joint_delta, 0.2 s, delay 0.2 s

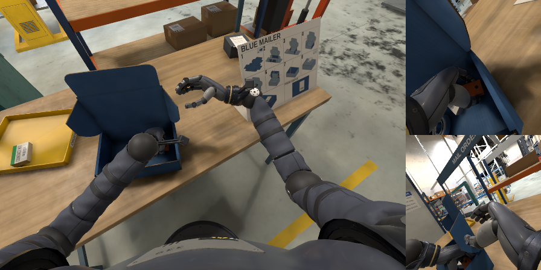R joints 27 13 -20 82 107 -60 -11, 532 18 1017, -38 91 -19, 83 42 36, 45, tips 15 17 124, 21 77 125, 4 77 125, -12 77 121, -27 80 109. L joints 14 24 -41 121 -1 -90 51, 451 117 843, 0 0 -100, -100 -9 0, 36, tips 14 -29 126, 23 -79 127, 3 -81 128, -10 -40 66, -22 -39 59. Torso joints 729. Base. Head -5 57. Camera 118 -7 1427, 54 -5 -84, -9 -100 0

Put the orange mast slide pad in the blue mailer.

R500500500501500500501499t500500500i500501500m500500500r500500500l500500500 L533489518532526436480509t500505500i500494500m500494500r500500500l500500500 B500500500
